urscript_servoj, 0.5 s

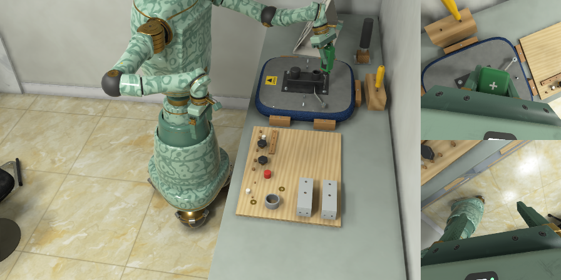R joints 94 87 -90 123 121 -105 69, 358 -407 202, -1 0 -100, 0 -100 0, 110. L joints 70 14 -34 68 76 -115 45, 673 166 236, 39 -13 -91, -34 -94 -1, 42. Torso joints 331. Base. Camera 1085 -1614 1367, -38 65 -66, 89 45 -6
servoj([1.6331, 1.5216, -1.5752, 2.1460, 2.1176, -1.8407, 1.2037]) # right
rq_move(0) # right
servoj([1.2195, 0.2397, -0.5871, 1.1907, 1.3191, -2.0075, 0.7870]) # left
rq_move(158) # left
set_torso([0.331])
set_base([0.000, 0.000, 0.0000])

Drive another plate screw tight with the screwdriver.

servoj([1.6335, 1.5200, -1.5750, 2.1448, 2.1186, -1.8420, 1.2047]) # right
servoj([1.2205, 0.2339, -0.5943, 1.1707, 1.3144, -2.0046, 0.7707]) # left
rq_move(252) # left
set_base([0.000, 0.000, 0.0003])
